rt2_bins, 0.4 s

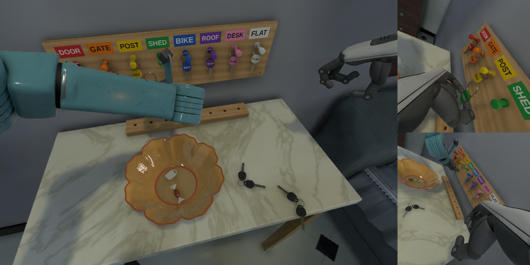R 447 -402 237, 0 0 -100, 80 60 0, 20, tips 17 22 106, 17 72 108, 6 43 74. L 645 -1 182, 93 -24 -26, -10 -88 46, 12, tips 17 -27 107, 18 -64 108, 6 -44 67. Base. Head -13 49. Camera 176 -17 503, 64 -14 -75, -22 -98 0

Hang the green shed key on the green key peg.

0 128 128 128 128 128 128 201 128 128 128 128 128 128 128 128 128 133 107 146 164 116 116 232 128 128 128 128 128 128 128 128 128 128 128 128 128 128
